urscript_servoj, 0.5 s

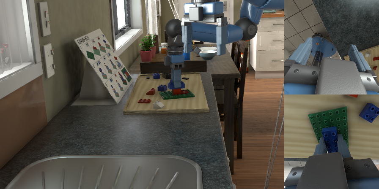R joints 6 12 90 0 -102 10, 507 -263 959, 0 0 -100, -29 -96 0, 30. L joints 1 50 65 0 -115 23, 687 222 1175, 0 0 -100, 41 -91 0, 94. Torso joints 837. Base. Camera 1273 1124 1342, -39 -88 -26, -91 42 -6
servoj([0.1113, 0.2045, 1.5746, -0.0001, -1.7742, 0.1808]) # right
rq_move(173) # right
servoj([0.0104, 0.8796, 1.1263, -0.0009, -2.0062, 0.4095]) # left
rq_move(0) # left
set_torso([0.837])
set_base([0.000, 0.000, 0.0000])

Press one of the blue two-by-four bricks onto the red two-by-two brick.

servoj([0.1112, 0.2045, 1.5764, 0.0000, -1.7766, 0.1810]) # right
rq_move(132) # right
servoj([0.0106, 0.8796, 1.1274, -0.0008, -2.0068, 0.4093]) # left
